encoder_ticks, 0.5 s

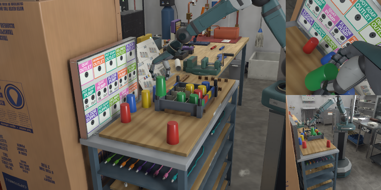R joints 61 23 102 19 0, 360 -511 230, 0 0 -100, 48 -88 0, 39, tips 15 18 124, 24 73 125, 6 72 125. Torso joints 704. Base. Camera 1341 450 689, -62 -69 -37, -73 68 -5
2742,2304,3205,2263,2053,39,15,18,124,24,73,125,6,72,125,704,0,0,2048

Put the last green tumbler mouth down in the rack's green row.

2853,2321,3242,2209,2048,24,16,29,123,23,68,124,6,68,123,704,0,0,2048
